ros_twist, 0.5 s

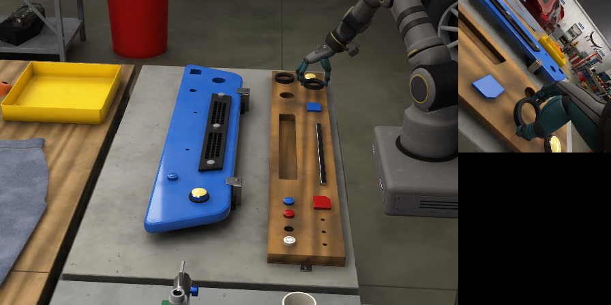R 307 -424 44, 0 0 -100, 100 0 0, 52, tips 13 7 105, 18 71 105, 3 71 105. Base. Camera 453 1587 969, 4 -86 -50, -100 -6 2

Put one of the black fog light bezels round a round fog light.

twist: {linear: {x: 0.097, y: 0.209, z: 0.029}, angular: {x: 0.00, y: 0.00, z: 0.00}}
gripper: {position: 0.037}
thumb: {thumb_x: 0.000, thumb_y: 0.000, thumb_z: 0.000}
index: {index_x: 0.000, index_y: 0.000, index_z: 0.000}
middle: {middle_x: 0.000, middle_y: 0.000, middle_z: 0.000}
cmd_vel: {linear: {x: 0.000, y: 0.000}, angular: {z: 0.000}}
